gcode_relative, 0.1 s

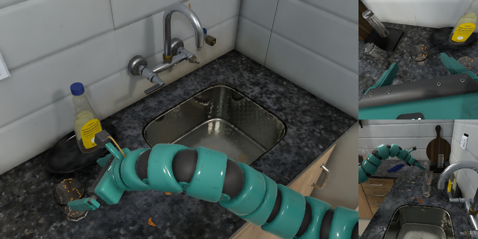R 866 -315 174, 74 -22 -64, -28 -96 1, 110. Camera 638 101 806, 5 -70 -71, -100 -7 0

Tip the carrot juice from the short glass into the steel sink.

G91 G1 X0.0 Y0.1 Z0.0
